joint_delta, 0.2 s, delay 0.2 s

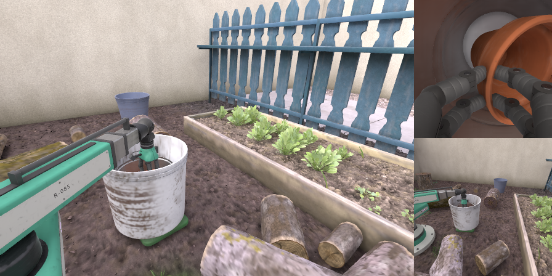R joints -41 59 70 0 -90 -63, 508 402 276, 0 0 -100, -24 97 0, 2, tips 19 -2 146, 18 17 147, -18 15 147, -18 -4 145. Torso joints 193. Camera 222 -512 849, 51 77 -38, 84 -55 1

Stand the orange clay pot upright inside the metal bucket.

R500500500501500500498t499518490i500459468m500459468r500524487 T453
